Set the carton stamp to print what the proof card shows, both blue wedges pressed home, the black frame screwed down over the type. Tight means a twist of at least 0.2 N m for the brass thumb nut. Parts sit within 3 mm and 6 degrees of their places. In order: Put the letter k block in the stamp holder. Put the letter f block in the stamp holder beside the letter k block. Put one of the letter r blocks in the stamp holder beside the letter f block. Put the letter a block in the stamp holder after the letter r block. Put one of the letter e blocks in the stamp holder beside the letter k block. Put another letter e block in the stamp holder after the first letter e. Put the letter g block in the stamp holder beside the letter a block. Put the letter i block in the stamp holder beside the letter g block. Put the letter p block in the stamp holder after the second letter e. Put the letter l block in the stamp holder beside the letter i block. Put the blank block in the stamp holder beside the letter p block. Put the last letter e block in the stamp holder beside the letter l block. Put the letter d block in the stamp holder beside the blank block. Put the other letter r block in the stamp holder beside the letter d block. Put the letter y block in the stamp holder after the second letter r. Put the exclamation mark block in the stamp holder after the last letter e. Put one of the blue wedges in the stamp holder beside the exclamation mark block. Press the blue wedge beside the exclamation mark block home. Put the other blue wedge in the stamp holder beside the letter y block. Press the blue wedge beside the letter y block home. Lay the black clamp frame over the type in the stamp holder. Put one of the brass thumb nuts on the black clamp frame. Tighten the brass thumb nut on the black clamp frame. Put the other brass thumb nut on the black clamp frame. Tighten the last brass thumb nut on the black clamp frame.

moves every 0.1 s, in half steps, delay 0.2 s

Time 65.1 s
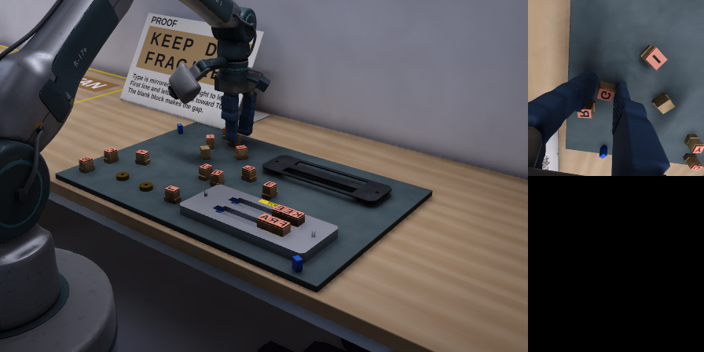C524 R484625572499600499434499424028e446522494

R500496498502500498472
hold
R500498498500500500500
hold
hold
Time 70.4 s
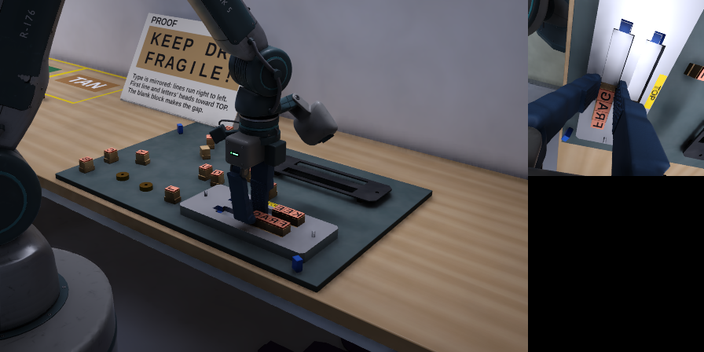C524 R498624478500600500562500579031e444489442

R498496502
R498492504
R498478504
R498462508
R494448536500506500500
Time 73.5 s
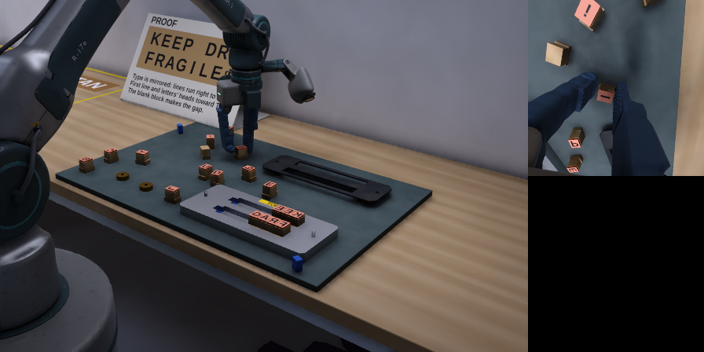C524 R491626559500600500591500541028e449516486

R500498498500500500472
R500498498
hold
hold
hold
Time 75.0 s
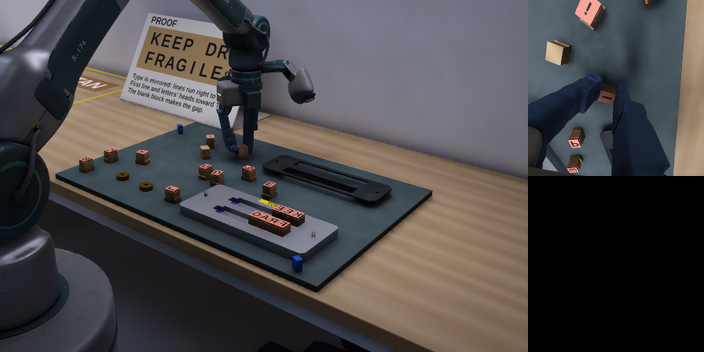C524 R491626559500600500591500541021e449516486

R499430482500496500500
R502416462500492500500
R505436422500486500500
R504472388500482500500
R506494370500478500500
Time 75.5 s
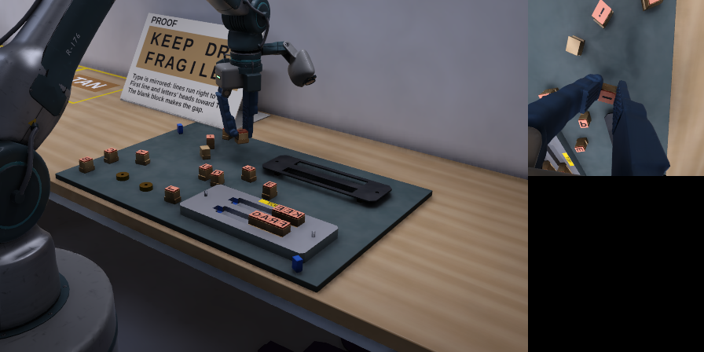C524 R491614555500600501590500543021e446509480

R506496368498478500500
R506496370498478500500
R506498370498478500500
R506498370498476500500
R506498370498476500500
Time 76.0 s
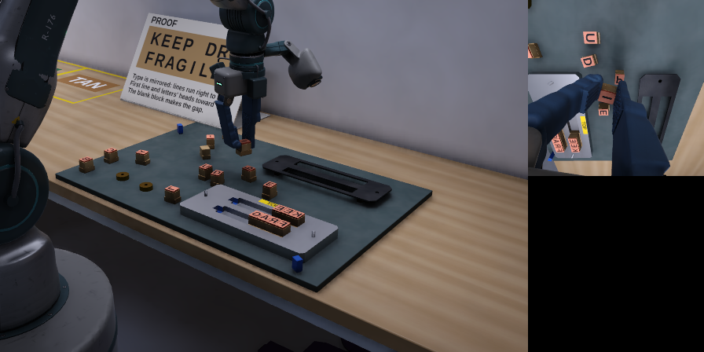C524 R492610523500600501580499560021e442494460

R505498372498478500500
R505502380498480500500
R504516404498484500500
R502530434498488500500
R500538466
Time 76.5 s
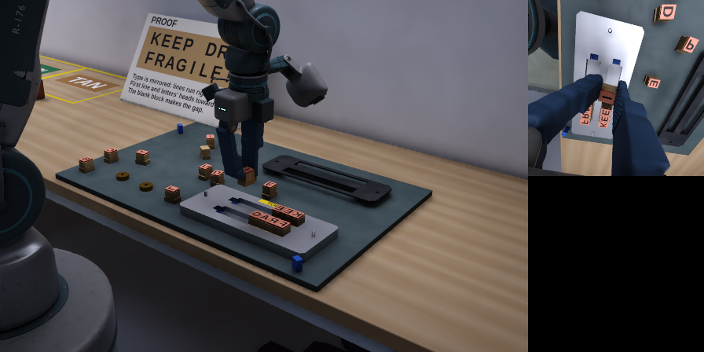C524 R494611490500600501566499575021e437486441

R499536488498498500500
R498522498
R498506500
hold
hold
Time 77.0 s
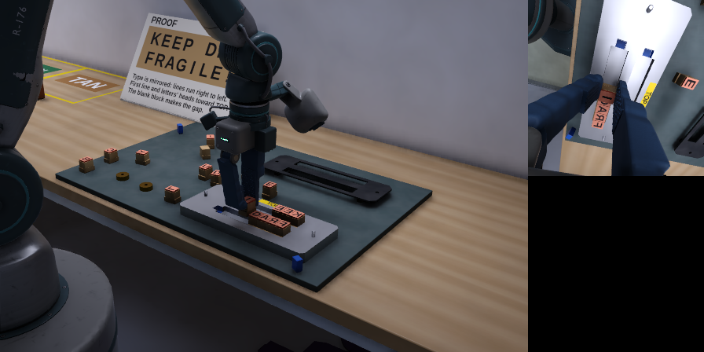C524 R494619481500600500561500579021e440487441

hold
hold
R498498502
hold
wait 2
R500504498
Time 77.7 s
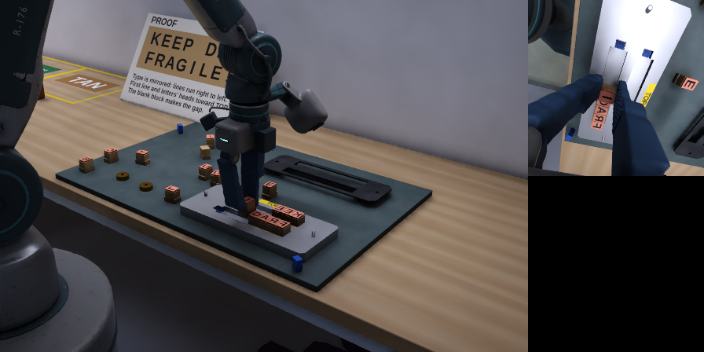C524 R494619481500600500562500579021e440487441

R500512496
R500516496
R500514498
R500512498
R500510498
R500506498
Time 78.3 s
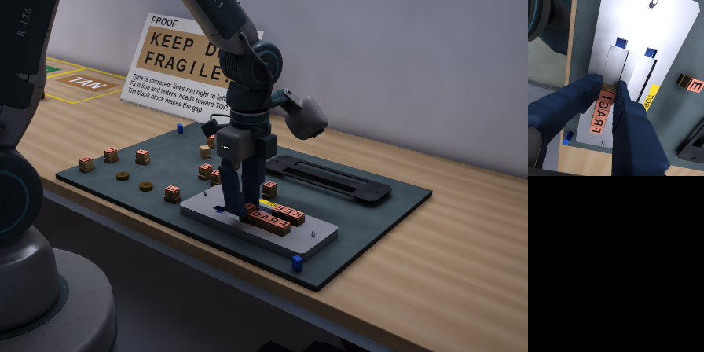C524 R494623481500600500561500579021e442488443

hold
hold
R498498498500500500510
R498498498500500500508
hold
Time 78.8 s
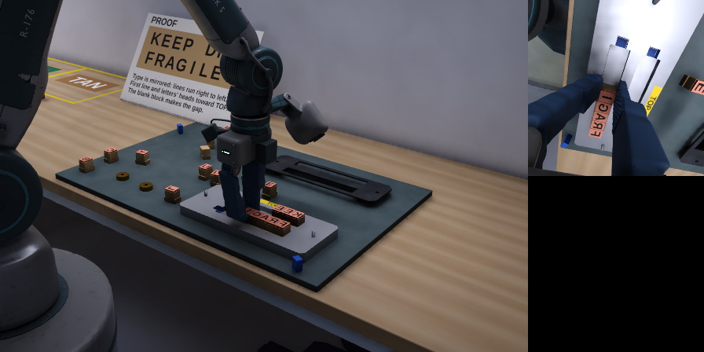C524 R494624480500600500561500579021e443489443

hold
R498498500
R498496502
R500486504
R500472504
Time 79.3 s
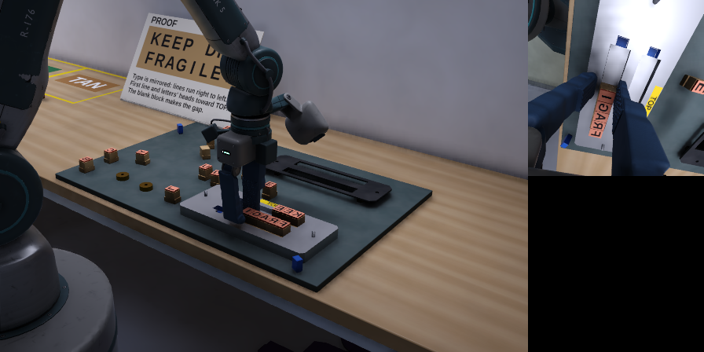C524 R494624480500600500562500579029e443489443

R497460520500482500500
R495452552500450500500
R495460586500422500500
R494480608500402500500
R493496618502392500500
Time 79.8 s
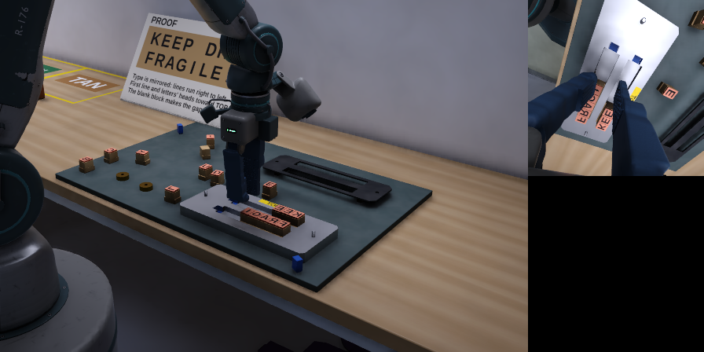C524 R494615488500600500541500591029e440487443

R493500622502390502500
R493504618502396502500
R494512612504404502500
R495520592504428502500
R497524560502460500500
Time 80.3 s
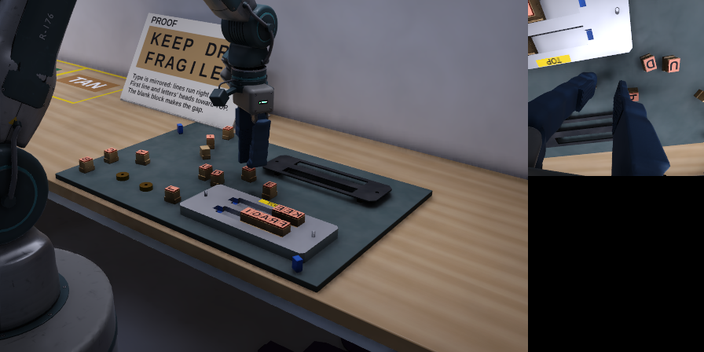C524 R493615520500600499448501585029e443494459

R496520530502484500500
hold
R500500500
hold
hold
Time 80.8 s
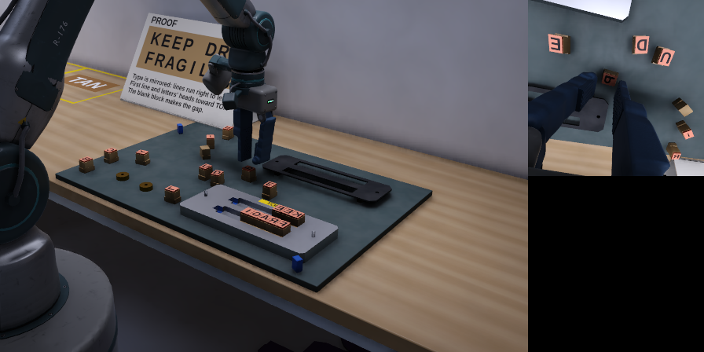C524 R492619531500600499427500568029e446500469

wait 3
R500496496
hold
R500498498
hold
R500500500
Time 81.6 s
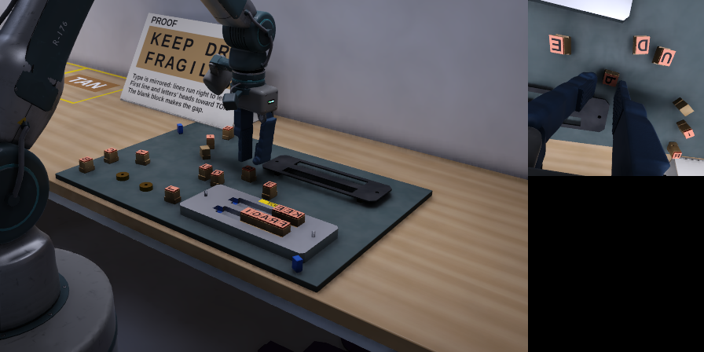C524 R493619531500600500427500568029e446500468

R498510498500498500500
R498522498
R498528498
R498526498
R500514498
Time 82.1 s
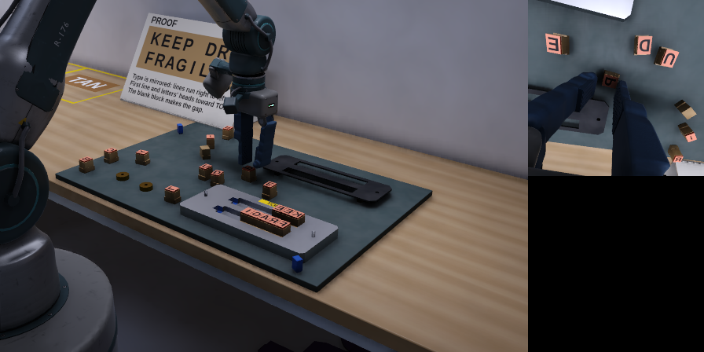C524 R493622531500600500426500568029e447501469

R500504498
hold
R498498498500500500472
hold
hold
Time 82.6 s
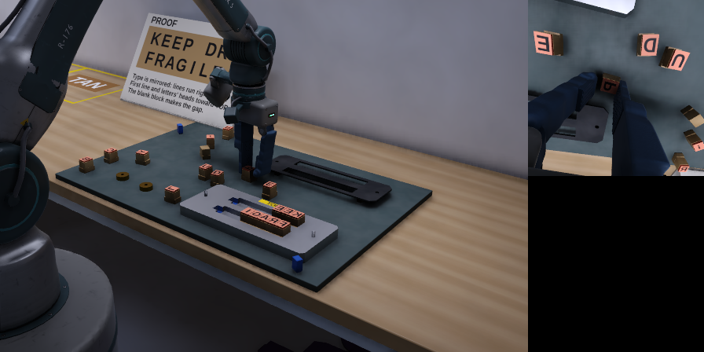C524 R493626531500600500426500568029e448503471

hold
R500498498
hold
hold
R498480498
R500460494500496500500
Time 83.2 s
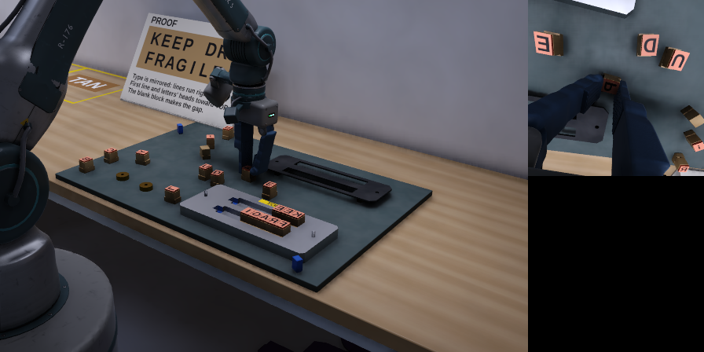C524 R493626531500600500426500568020e448503471

R503434480502482500500
R506424458502460500500
R510446424500430500500
R516478397498404500500
R519496385498392500500
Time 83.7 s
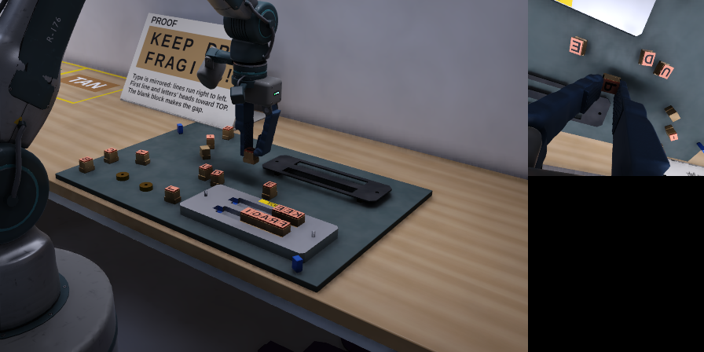C524 R494613525500600501414500550020e445497464

R519498385500390500500
R517498385498390500500
R517502387498394500500
R516510403498408500500
R512520425498428500500
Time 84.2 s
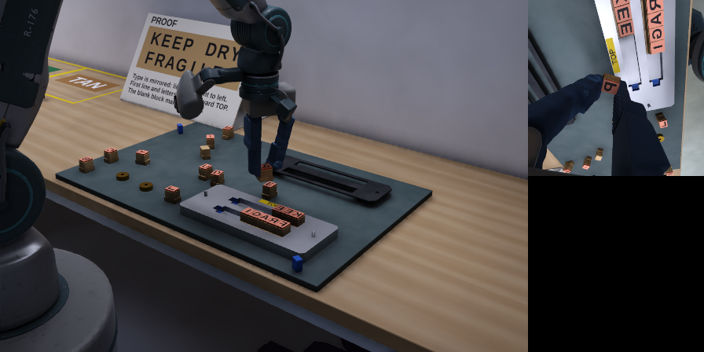C524 R499612495500600501411500454020e442489447

R506532458498460500500
R501534484498486498500
R498522498
hold
R498498500
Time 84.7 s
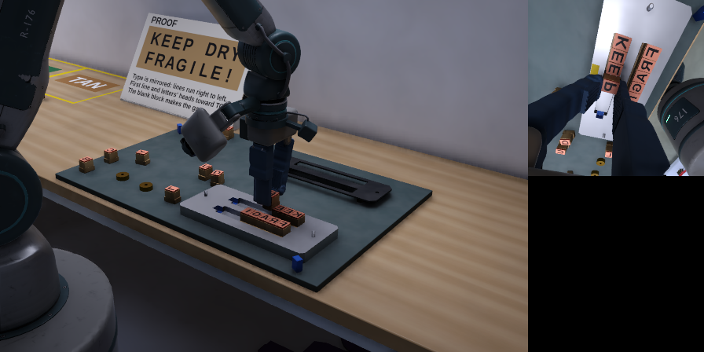C524 R501619482500600500439500421020e444489442

hold
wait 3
R496498500
hold
R498496500
hold
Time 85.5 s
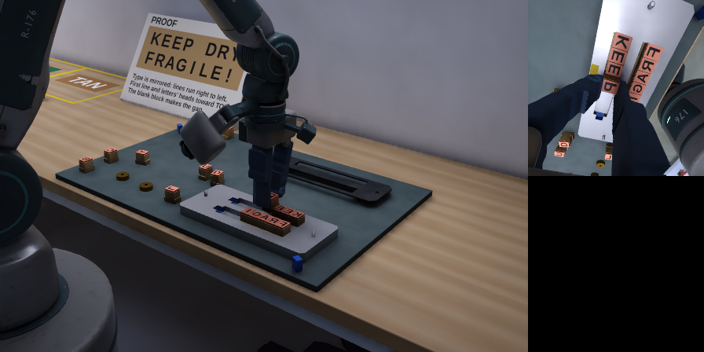C524 R501619482500600500439500421020e444489443

hold
R500506500
R500512498
R500514498
R498512496
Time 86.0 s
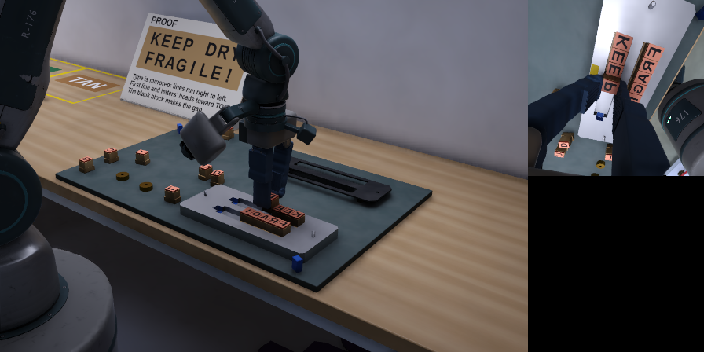C524 R501620482500600500439500421020e444489443

R498512496
R498510496
R498506496
hold
hold
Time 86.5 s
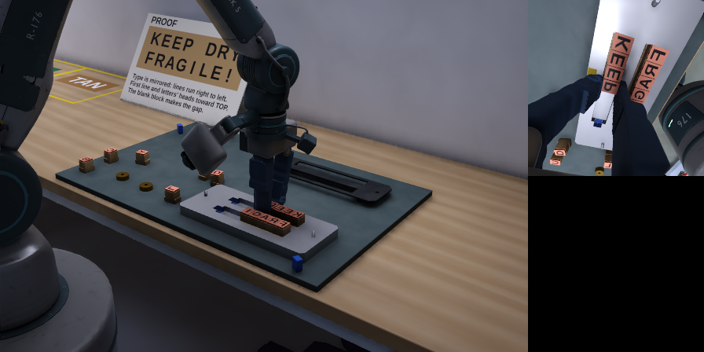C524 R501624482500600500439500421020e447490444

R498500496498500502510
R498500496498500502508
R498500498500500500500
R498502498
hold
R496496498
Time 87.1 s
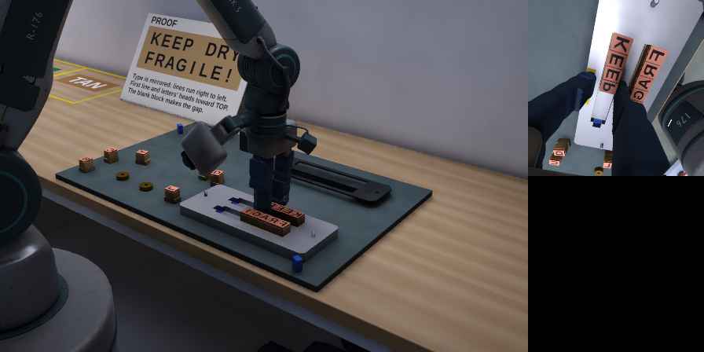C524 R501624481500600500439500421028e447490445

R494492500
R494478500
R492464504500506500500
R467454518500534500500
R436456534500564500500
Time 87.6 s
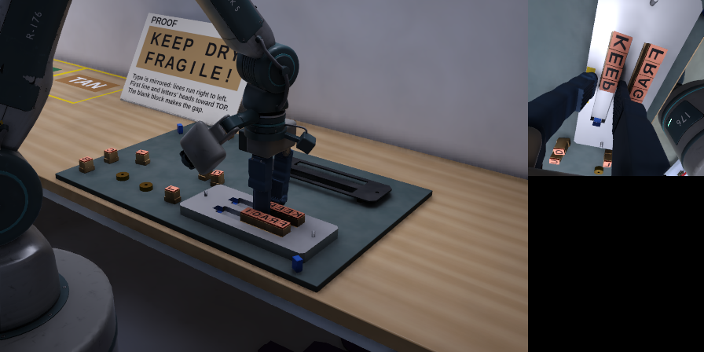C524 R501623481500600500439500421028e446490444

R413470547498586500500
R401488552498598500500
R397498556500604500500
R397500556502606500500
R399506554502598502500
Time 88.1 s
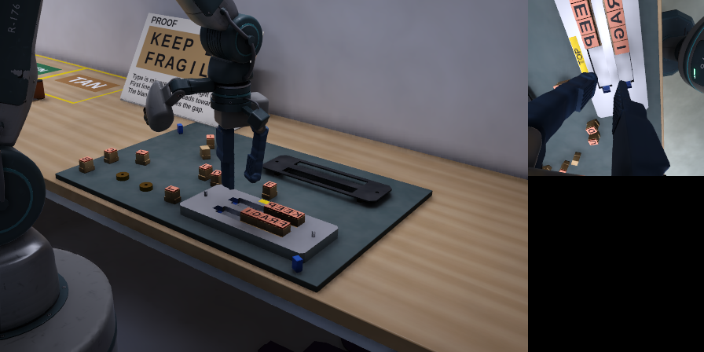C524 R484614491501600499405500470028e434485442

R405514551502588502500
R428522540502560502500
R453524523502532502500
R477516511502512502500
hold
